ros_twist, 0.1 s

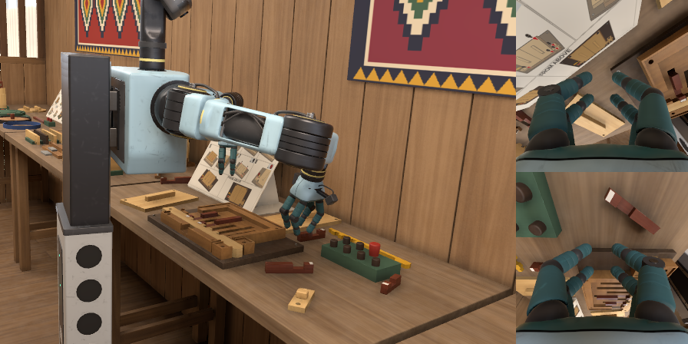R 388 -185 899, -6 20 -98, -97 -24 1, 26, tips 19 -21 131, 19 21 131, -19 21 131, -19 -21 131. L 381 300 934, -1 0 -100, -42 -91 1, 26, tips 19 21 131, 19 -21 131, -19 -20 131, -19 20 131. Base. Camera -260 -1290 1313, 42 88 -22, 91 -42 6

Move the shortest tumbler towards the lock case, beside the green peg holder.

right_twist: {linear: {x: 0.108, y: -0.193, z: -0.002}, angular: {x: 0.18, y: -0.05, z: -1.36}}
right_gripper: {position: 0.025}
right_thumb: {thumb_x: 0.000, thumb_y: 0.000, thumb_z: 0.000}
right_index: {index_x: 0.000, index_y: 0.000, index_z: 0.000}
right_middle: {middle_x: 0.000, middle_y: 0.000, middle_z: 0.000}
right_ring: {ring_x: 0.000, ring_y: 0.000, ring_z: 0.000}
left_twist: {linear: {x: 0.000, y: 0.000, z: 0.000}, angular: {x: 0.00, y: 0.00, z: 0.00}}
left_gripper: {position: 0.026}
left_thumb: {thumb_x: 0.000, thumb_y: 0.000, thumb_z: 0.000}
left_index: {index_x: 0.000, index_y: 0.000, index_z: 0.000}
left_middle: {middle_x: 0.000, middle_y: 0.000, middle_z: 0.000}
left_ring: {ring_x: 0.000, ring_y: 0.000, ring_z: 0.000}
cmd_vel: {linear: {x: 0.000, y: 0.000}, angular: {z: 0.00}}
